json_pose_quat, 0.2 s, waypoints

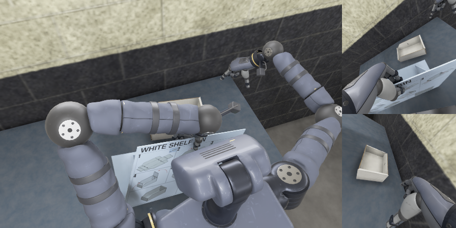R 580 -371 193, 0 0 -100, 66 75 0, 72, tips 15 -12 123, 15 105 124, 6 44 75, -10 40 66, -22 39 59. L 294 -48 314, -22 -4 -97, -96 -17 22, 0, tips 14 -34 125, 22 -45 122, 4 -48 123, -13 -48 122, -28 -56 109. Camera -96 170 1069, 56 -20 -80, -34 -94 0
{"right": {"position": [0.580, -0.371, 0.193], "rotation": [0.000, -0.355, -0.935, -0.001], "gripper": 0.072, "thumb": [0.015, -0.012, 0.123], "index": [0.015, 0.105, 0.124], "middle": [0.006, 0.044, 0.075], "ring": [-0.010, 0.040, 0.066], "little": [-0.022, 0.039, 0.059]}, "left": {"position": [0.294, -0.048, 0.314], "rotation": [0.086, 0.760, -0.640, -0.073], "gripper": 0.000, "thumb": [0.014, -0.034, 0.125], "index": [0.022, -0.045, 0.122], "middle": [0.004, -0.048, 0.123], "ring": [-0.013, -0.048, 0.122], "little": [-0.028, -0.056, 0.109]}}

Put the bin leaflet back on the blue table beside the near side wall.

{"right": {"position": [0.580, -0.369, 0.195], "rotation": [-0.001, -0.356, -0.935, 0.000], "little": [-0.021, 0.039, 0.059]}, "left": {"position": [0.294, -0.047, 0.325], "rotation": [0.109, 0.763, -0.635, -0.059], "thumb": [0.017, -0.063, 0.113], "index": [0.020, -0.038, 0.119], "middle": [0.004, -0.044, 0.121], "ring": [-0.012, -0.044, 0.119], "little": [-0.028, -0.057, 0.109]}}
